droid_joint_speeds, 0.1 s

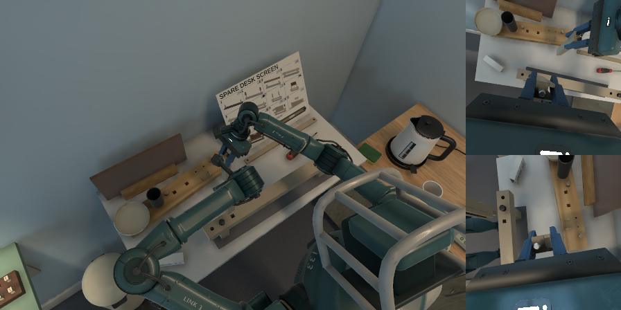R joints 64 7 -43 64 -110 95 127, 560 9 238, -5 50 -87, 99 10 0, 27. L joints 111 33 -93 120 -96 87 -93, 427 80 348, 43 0 -90, -1 -100 0, 27. Torso joints 486. Base. Camera 82 299 1220, 42 -29 -86, -57 -82 0

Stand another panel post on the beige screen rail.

[0.00, 0.00, 0.00, 0.03, 0.00, 0.00, 0.02, 0.99, 0.01, 0.01, 0.01, 0.02, 0.00, 0.00, 0.01, 0.99, 0.000, -0.018, -0.036, 0.00]
